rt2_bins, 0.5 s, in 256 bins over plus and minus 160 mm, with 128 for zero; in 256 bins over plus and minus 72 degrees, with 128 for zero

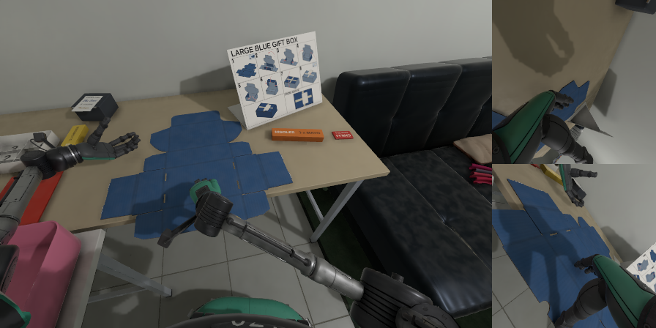R 389 138 814, 18 -6 -98, 81 58 11, 96, tips 15 -13 123, 21 106 124, 4 110 125, -13 107 122, -28 104 102. L 598 451 919, 63 -68 38, -44 10 89, 96, tips 15 12 123, 21 -106 124, 4 -106 125, -13 -107 122, -28 -104 102. Base. Head 3 45. Camera 118 5 1332, 65 4 -76, 6 -100 -1

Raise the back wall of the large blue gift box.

0 127 127 127 134 107 127 0 128 128 128 128 128 128 128 126 128 128 128 128 128 128 128 128 128 117 128 128 128 0 128 128 128 128 128 128 128 128 128 128 128 128 128 128 128 128 128 128 128 128
